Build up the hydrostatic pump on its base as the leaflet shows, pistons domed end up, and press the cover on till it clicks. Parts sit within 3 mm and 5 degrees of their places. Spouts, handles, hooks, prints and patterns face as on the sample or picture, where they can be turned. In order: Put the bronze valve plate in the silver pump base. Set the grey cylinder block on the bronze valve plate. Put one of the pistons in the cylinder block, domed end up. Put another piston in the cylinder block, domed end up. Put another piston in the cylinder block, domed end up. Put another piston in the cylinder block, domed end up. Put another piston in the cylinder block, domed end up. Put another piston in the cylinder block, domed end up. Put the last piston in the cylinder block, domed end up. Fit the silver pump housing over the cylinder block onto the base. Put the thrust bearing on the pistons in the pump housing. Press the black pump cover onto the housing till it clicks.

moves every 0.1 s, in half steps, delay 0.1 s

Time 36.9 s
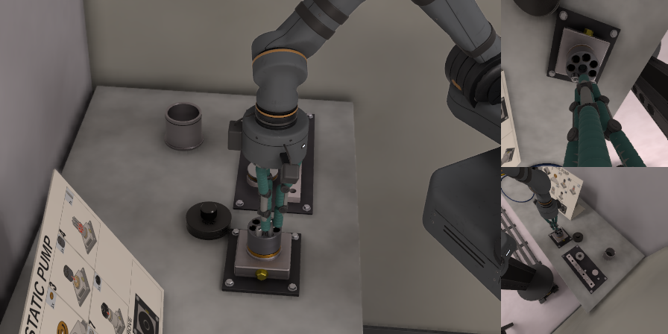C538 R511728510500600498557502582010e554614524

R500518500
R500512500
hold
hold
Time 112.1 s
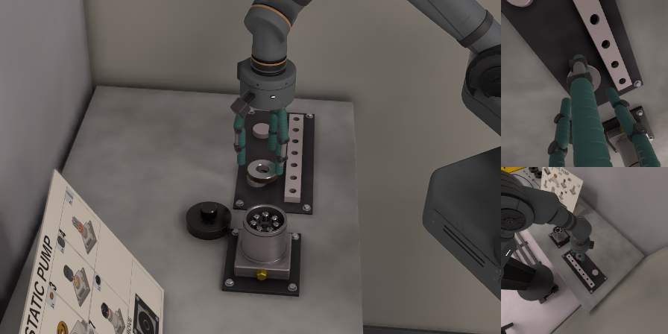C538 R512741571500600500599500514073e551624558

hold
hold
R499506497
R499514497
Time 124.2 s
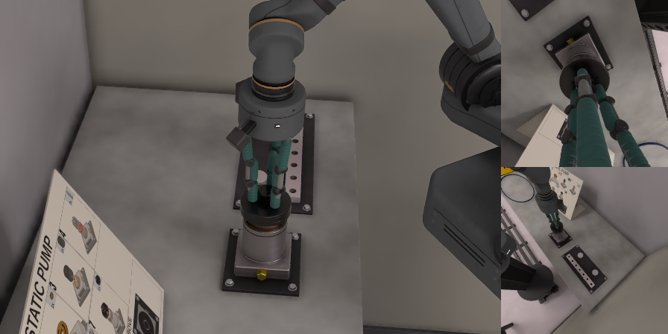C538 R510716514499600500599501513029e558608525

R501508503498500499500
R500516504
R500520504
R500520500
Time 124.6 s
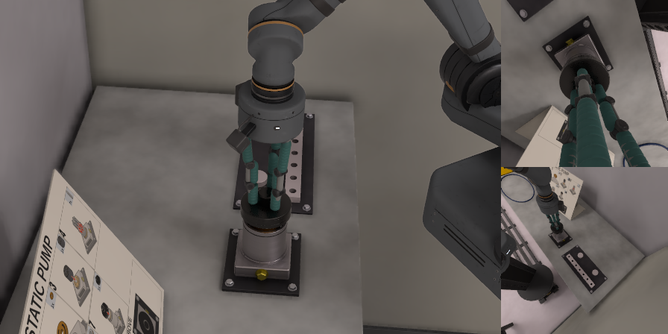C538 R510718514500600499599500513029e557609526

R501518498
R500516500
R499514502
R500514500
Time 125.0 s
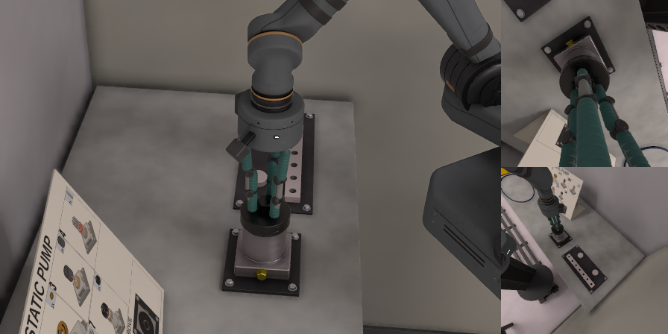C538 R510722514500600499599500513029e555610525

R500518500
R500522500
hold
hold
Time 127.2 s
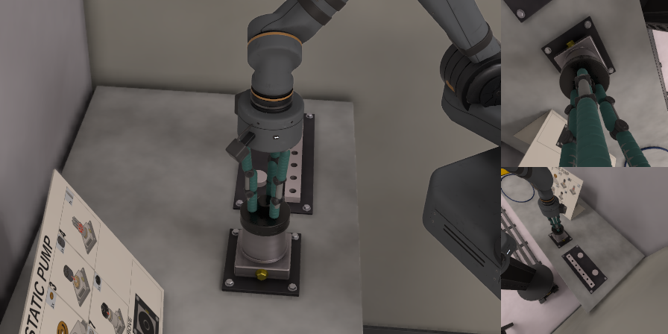C538 R510722515500600499599500513029e555610525

R500506500
hold
hold
hold
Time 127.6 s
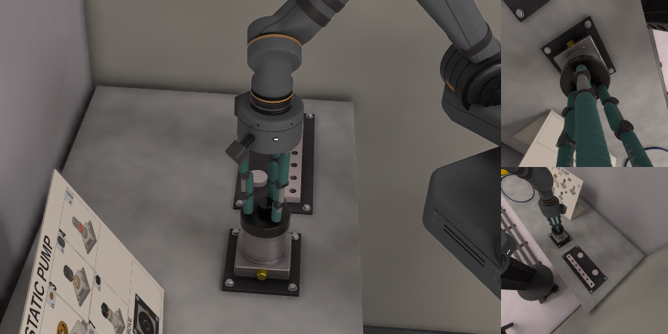C538 R510722515500600499599500513046e554611525

hold
R500498500500500500540
R500490500500500500540
R500476500500500500540
R503454499500500500540
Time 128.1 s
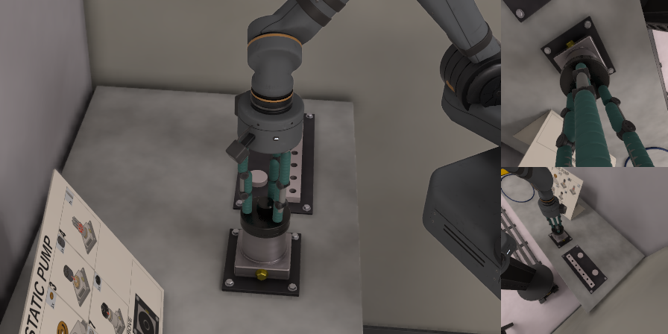C538 R510722515500600499599500513046e555610525

R507436499500500500540
R513432499501500509540
R522436498501500518540
R532444501502500527540
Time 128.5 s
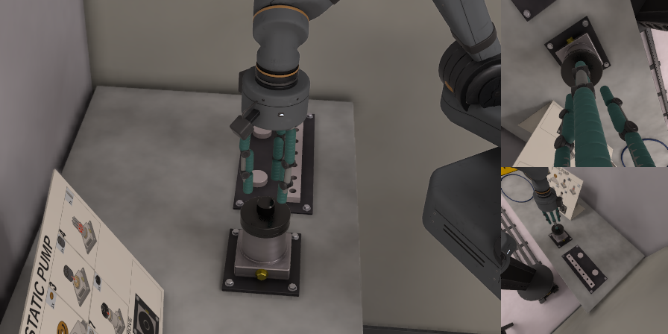C538 R511710514497600499599503513056e563605527

R535450499504500532536
R526462500503500534500
R515476500502500531500
R507490499501500518500
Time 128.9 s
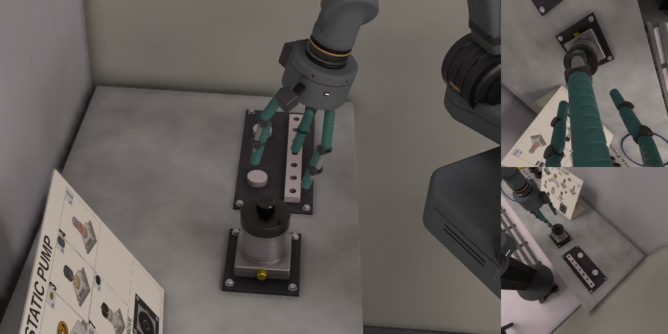C538 R517699514474596502596526514091e585599532

hold
hold
hold
hold
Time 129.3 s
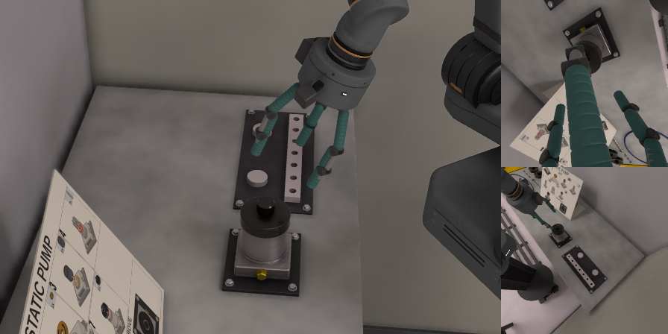C538 R518697514466594502593534514100e590598534

hold
hold
hold
hold
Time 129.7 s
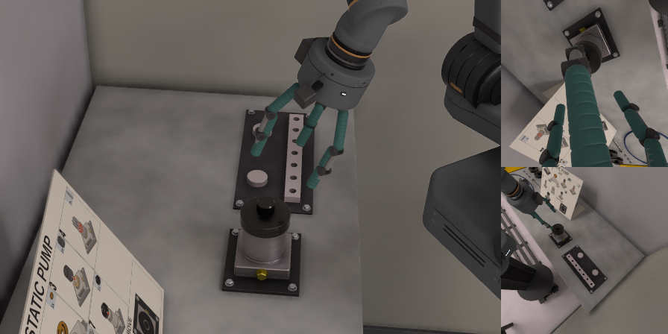C538 R518697514466594502593533514100e590598534

hold
hold
hold
hold
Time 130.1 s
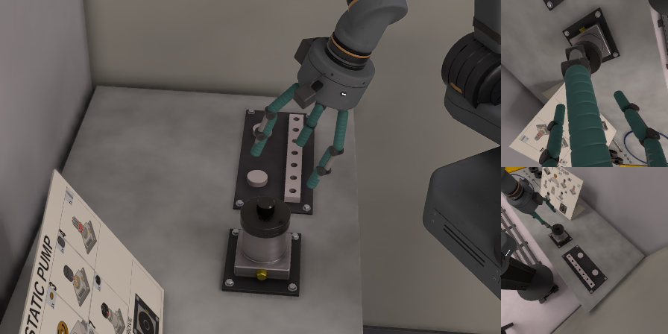C538 R518697514466594502593533514100e590598534

hold
hold
hold
hold
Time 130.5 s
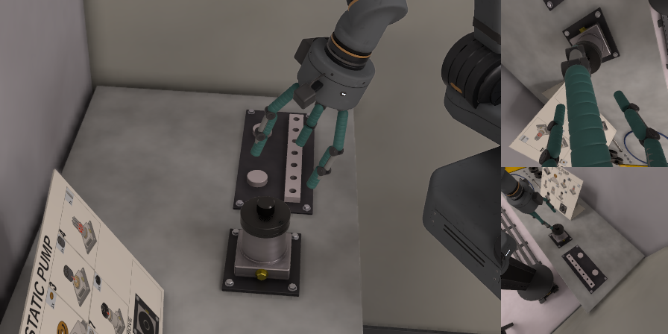C538 R518697514466594502593533514100e590598534

done
